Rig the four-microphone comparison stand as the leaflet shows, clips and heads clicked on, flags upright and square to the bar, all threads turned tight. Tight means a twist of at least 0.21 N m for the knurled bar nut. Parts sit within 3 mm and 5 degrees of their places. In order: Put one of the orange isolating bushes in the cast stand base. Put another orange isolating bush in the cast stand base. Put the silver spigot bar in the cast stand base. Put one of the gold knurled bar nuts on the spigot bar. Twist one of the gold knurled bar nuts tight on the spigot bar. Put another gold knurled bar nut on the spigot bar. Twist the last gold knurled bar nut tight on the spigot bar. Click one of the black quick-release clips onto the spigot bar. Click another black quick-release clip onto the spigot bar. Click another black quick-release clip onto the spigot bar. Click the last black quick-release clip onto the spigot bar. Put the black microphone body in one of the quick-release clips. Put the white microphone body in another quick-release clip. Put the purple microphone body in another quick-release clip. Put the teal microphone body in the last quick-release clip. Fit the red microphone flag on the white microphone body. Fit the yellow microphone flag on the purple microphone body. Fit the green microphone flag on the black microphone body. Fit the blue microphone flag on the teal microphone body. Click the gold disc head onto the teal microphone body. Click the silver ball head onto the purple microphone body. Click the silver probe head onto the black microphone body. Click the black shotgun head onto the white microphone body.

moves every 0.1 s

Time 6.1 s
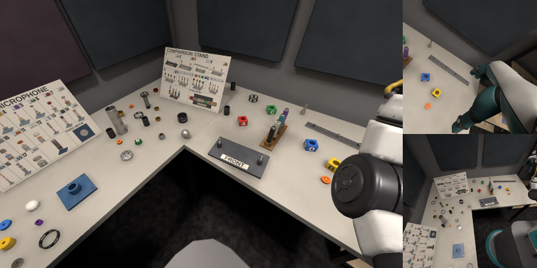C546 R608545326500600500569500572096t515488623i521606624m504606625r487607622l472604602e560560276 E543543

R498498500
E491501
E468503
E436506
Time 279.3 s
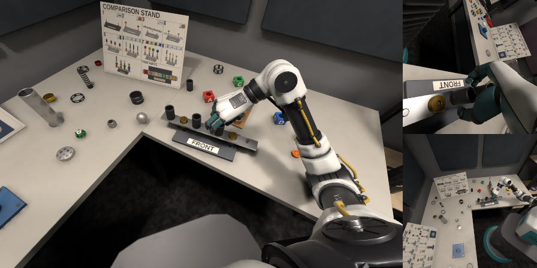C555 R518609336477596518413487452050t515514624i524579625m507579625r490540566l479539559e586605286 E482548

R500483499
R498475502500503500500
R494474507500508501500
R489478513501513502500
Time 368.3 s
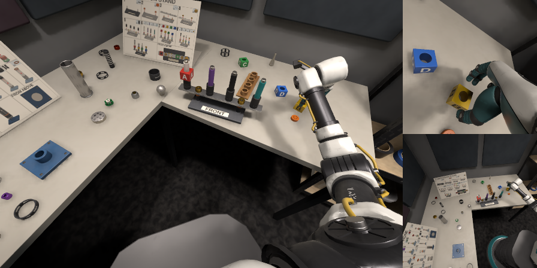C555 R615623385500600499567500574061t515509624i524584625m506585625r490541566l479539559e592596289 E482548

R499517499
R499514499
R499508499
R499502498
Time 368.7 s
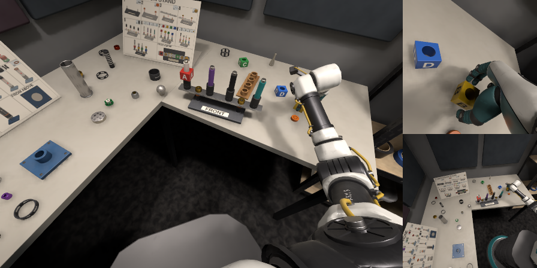C555 R615629385500600499567500574061t515509624i524584625m506585625r490541566l479539559e590599288 E482548

hold
hold
hold
Rt500506500i500495500m500495500
hold
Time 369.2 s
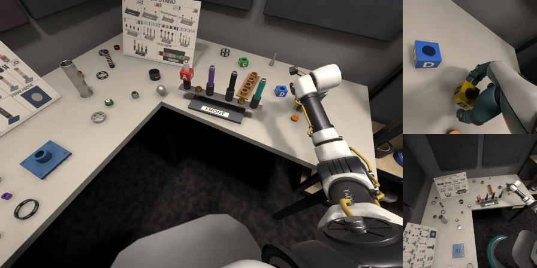C555 R615629385500600499567500574056t515512624i524582625m506582626r490541566l479539559e590599288 E482548

Ri500495500m500495500
Rt500504500i500495500m500495500
Rt500504500i500495500m500495500
Ri500495500m500495500
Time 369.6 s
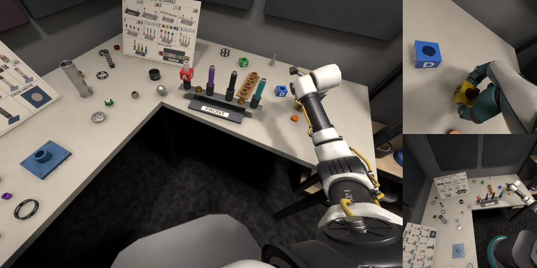C555 R615629385500600499567500574044t515517624i524576625m506576625r490541566l479539559e590599288 E482548

Rt500504500i500495500m500495500
Ri500495500m500495500
Rt499500500i500495500m500495500
Rt500504499i500498499m500498499
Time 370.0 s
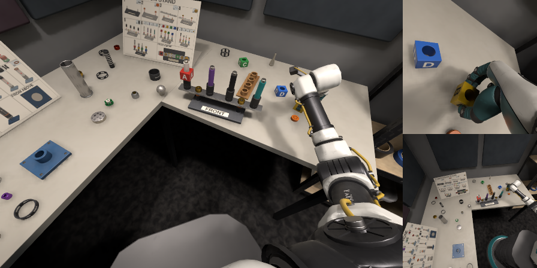C555 R615629385500600499567500574040t515517624i524571626m506572626r490541566l479539559e591599288 E482548

Rt501513498i499496499m500495498r500500497l500501498
Rt502522495i499493498m500493497l501500497
R499497499t502522495i499491498m500491497r500500497
R499494499t502522495i499489498m500489497r500500497l501500497
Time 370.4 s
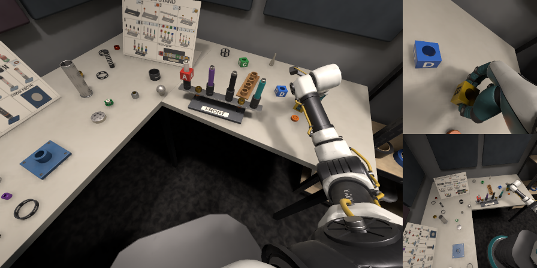C555 R615629385500600499567500574037t516520624i524572625m507572625r490541563l479539557e590599288 E482548

R499488499r500500497
R500480499r500500497l500500498
R500469498502500499500r500500497l500500498
R499458498504500498500
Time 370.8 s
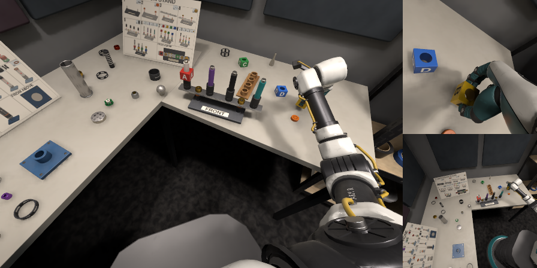C555 R615621385501600501567499574037t516520624i524572625m507572625r490540560l479539554e592597288 E482548

R499448497507500497500r500501497l500501498
R498441497509500496500
R497437496511500495500
R495436497511500495500r499501498l500501499
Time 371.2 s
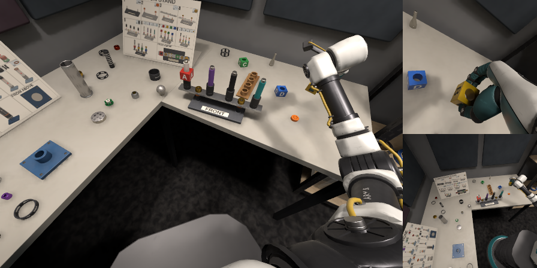C555 R615599385507599513567486573037t516520624i524572625m507572625r490541557l479540552e599590287 E482548

R488438497510499495500
R477442498508498496500
R464451499506496498500
R452463500503495499500
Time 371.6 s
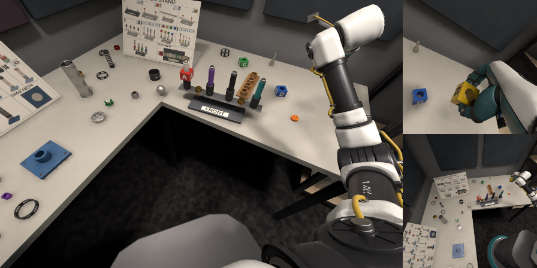C555 R605579385510597523564475573037t516520624i524572625m507572625r490542556l478541551e597587291 E482548

R444476501499494500500
R439487501496494501500
R437493501495494502500
R437496501495494502500
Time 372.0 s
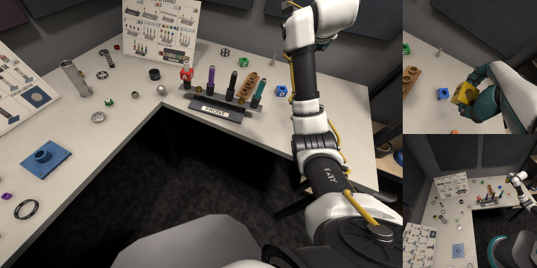C555 R583574386507598520558480579037t516520624i524572625m507572625r490542556l478541551e575593305 E482548

R437495501495493501500
R437495502495493501500
R437496502494493501500
R437496501494494502500
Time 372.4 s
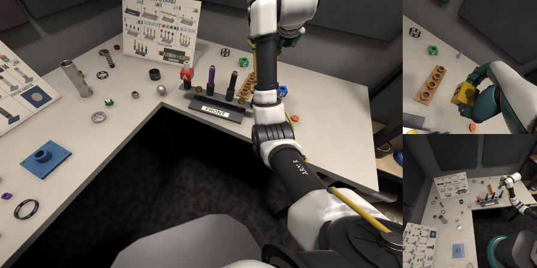C555 R559573387504599513551487585037t516520624i524572625m507572625r490542556l478541551e549593313 E482548

R437496501495494501500
R438496501495494501500
R437496502495493501500
R437496501494493501500
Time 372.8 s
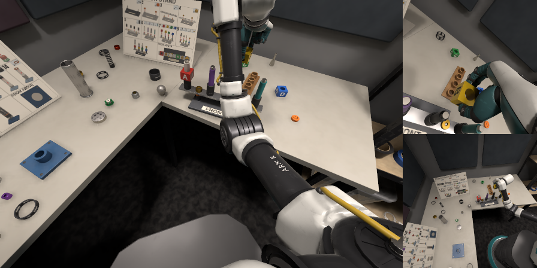C555 R535573388502600507544493590037t516520624i524572625m507572625r490542556l478541551e527589314 E482548

R437496501495494501500
R439498501495494501500
R450504501496495501500
R470514500
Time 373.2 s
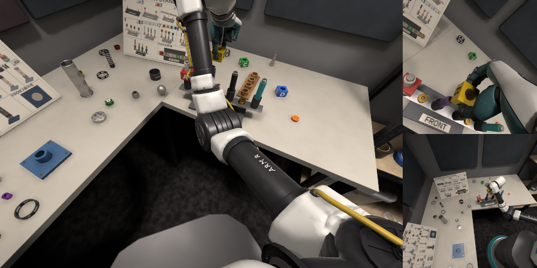C555 R514574388501600500537500593037t516520624i524572625m507572625r490542556l478541551e512583312 E482548

R487516500
R497510499500499500500
hold
hold
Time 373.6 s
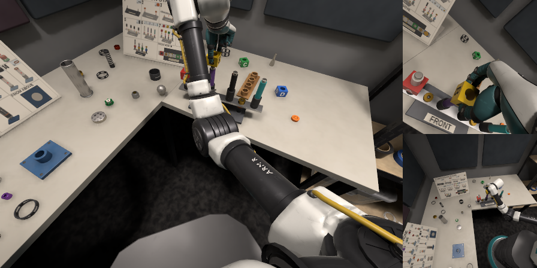C555 R512577388501600500536500593037t516520624i524572625m507572625r490542556l478541551e510585310 E482548

R500501497500500501500
R500504497
R500505497
R500503498
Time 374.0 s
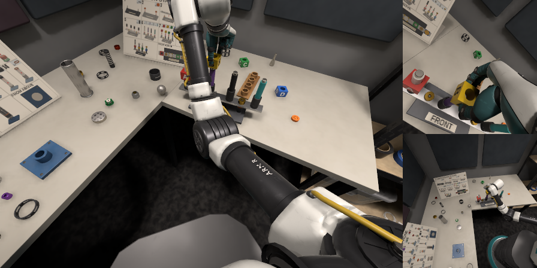C555 R513579388500600500536500593037t516520624i524572625m507572625r490542556l478541551e510587310 E482548

R499504498
R499505499
R499508499
R500511499
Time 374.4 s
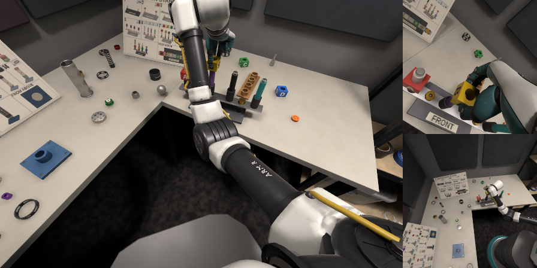C555 R513582388500600500536500593037t516520624i524572625m507572625r490542556l478541551e510588309 E482548

R500516498
R500520498
R499523499
R499525499
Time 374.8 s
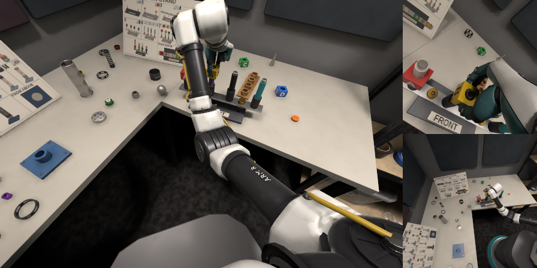C555 R513591388500600500536500593037t516520624i524572625m507572625r490542556l478541551e511594306 E482548

R499523499
R499519498
R499513498
R499508498
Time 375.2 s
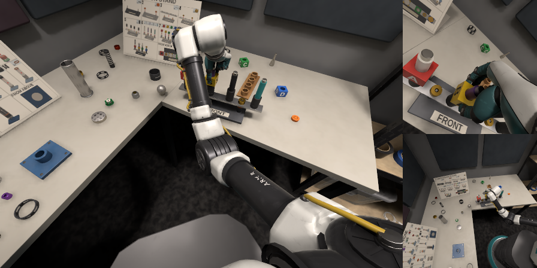C555 R513598388500600500536501593037t516520624i524572625m507572625r490542556l478541551e512598303 E482548

R499505499
R499503499
R500501499
hold
hold
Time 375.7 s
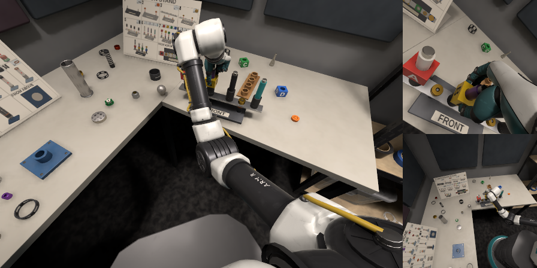C555 R513600388500600500536500593037t516520624i524572625m507572625r490542556l478541551e512599303 E482548

hold
hold
R500500499
hold
hold
R499500498
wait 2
Rt501511498i500495499m499494498
Rt500499500i500499500m500499500
Rt500498500i500502500m500502500
Rt500496500i500504500m500504500
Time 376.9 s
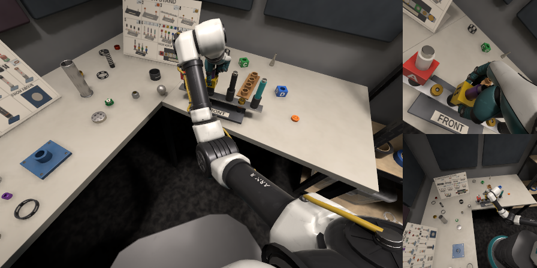C555 R513600388500600500536500593041t516517624i524573625m507573625r490542556l478541551e512600302 E482548

Rt500491500i500512500m500512500r500499502l500500502
R499499499t500489500i500512500m500512500r501497503l500499504
Rt500494500i500508500m500508500r500499506l500499503
Rl501499505
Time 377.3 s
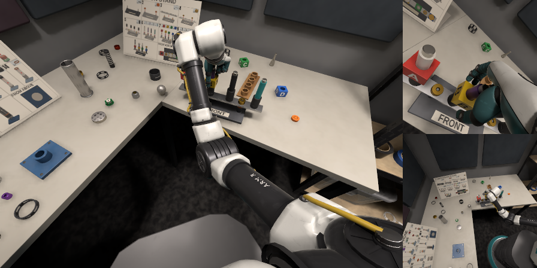C555 R513601388500600500536500593061t515508624i524585625m507585625r490540561l478540555e512600302 E482548

Rr500499503l501499504
Rr500500502l501499504
Rr500500502l500500502
Rr500501503
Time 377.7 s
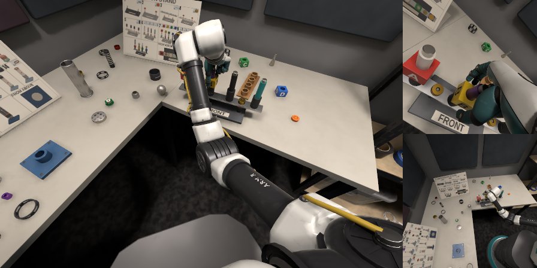C555 R513601388500600500536500593061t515509624i524585625m507585625r490540564l479539559e512600302 E482548

R500490498r500500502l500500501
R500476498r500500502
R500458499
R499446499
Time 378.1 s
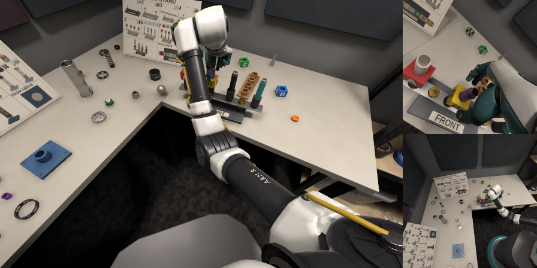C555 R513591388500600500536500593061t515509624i524585625m507585625r490540566l478539560e512596305 E482548

R499445499
R500454498
R500470498
R500485499
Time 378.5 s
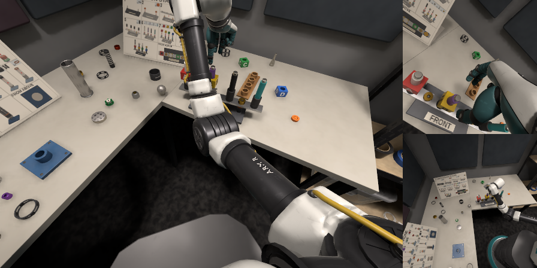C555 R513576388500600500536500593061t515509624i524585625m507585625r490540566l478539560e510585311 E482548

R499494499
hold
hold
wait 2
B501497503
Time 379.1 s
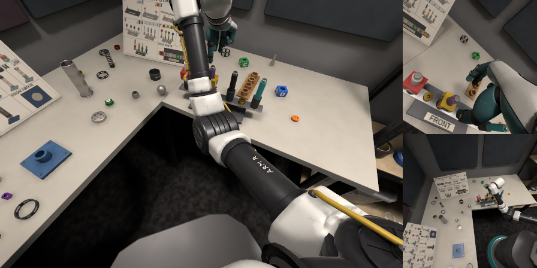C555 R513575388500600500536500593061t515509624i524585625m507585625r490540566l478539560e510584311 E482548

B505489511
B511478522
B518466534
B524455544
